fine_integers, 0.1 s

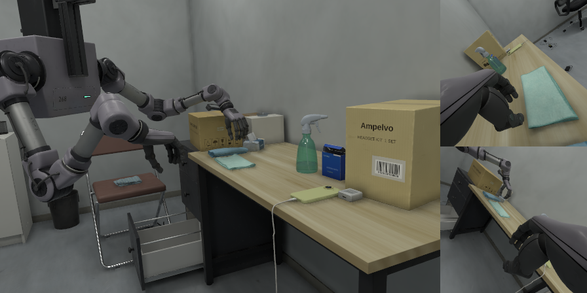R 469 -118 877, 12 29 -95, 36 88 31, 36, tips 15 22 124, 23 73 126, 5 72 125, -13 73 122, -34 73 110. L 519 479 849, 8 -7 -99, -75 65 -11, 33, tips 15 -23 124, 23 -71 125, 5 -71 125, -13 -72 122, -33 -72 109. Base. Camera 917 -978 1108, -30 93 -19, 95 30 -6
46888,-11805,87657,5822,29872,4739,3594,1529,2164,12421,2280,7280,12553,500,7236,12546,-1306,7259,12159,-3357,7333,10978,51903,47905,84939,-12928,28129,-1572,3304,1507,-2288,12421,2265,-7123,12539,500,-7061,12544,-1296,-7153,12182,-3335,-7220,10903,0,0,0

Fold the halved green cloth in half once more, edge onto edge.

46888,-11808,87663,5822,29873,4746,3585,1529,2091,12436,2295,7295,12505,500,7212,12576,-1269,7268,12155,-3356,7350,10978,51643,47439,84336,-12467,28425,-1328,3347,1510,-2239,12423,2278,-7060,12539,500,-7055,12547,-1305,-7146,12185,-3351,-7200,10903,-1,1,0
